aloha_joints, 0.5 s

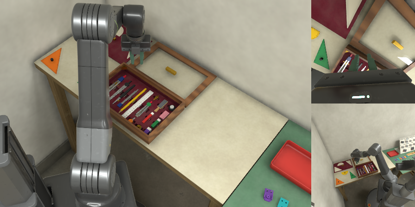R joints -71 43 75 0 63 -3, 301 498 86, 0 -1 -100, 96 -27 1, 25. Torso joints 370. Base. Camera 109 -518 1148, 16 59 -79, 97 -25 0
[-1.240, 0.743, 1.307, -0.006, 1.101, -0.060, 0.22, 0.370, 0.000, 0.000, 0.000]

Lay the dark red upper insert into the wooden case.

[-1.361, 1.002, 0.854, -0.001, 1.288, -0.458, 0.22, 0.370, 0.000, 0.000, 0.000]
